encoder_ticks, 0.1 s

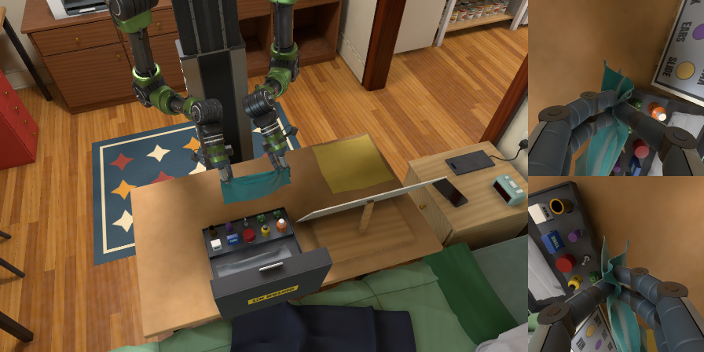R joints -29 -15 128 -21 -72 -141, 419 -76 193, 9 12 -99, -99 15 -7, 0, tips 0 -9 146, 12 5 147, -12 4 148. L joints -32 -11 124 -34 -82 -143, 427 105 195, 6 13 -99, 98 19 8, 0, tips 0 7 144, 12 -7 146, -12 -8 145. Torso joints 744. Base. Camera 1245 -159 1198, -61 15 -77, 29 96 -4
1723,1873,3505,1808,1223,445,0,0,-9,146,12,5,147,-12,4,148,1679,1925,3463,1660,1116,416,0,0,7,144,12,-7,146,-12,-8,145,744,0,0,2048

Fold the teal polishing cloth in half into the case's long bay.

1805,1886,3511,1858,1246,374,0,0,5,140,12,-5,142,-12,-7,142,1655,1989,3422,1645,1091,424,0,0,1,141,12,-2,143,-12,-2,143,744,0,0,2048
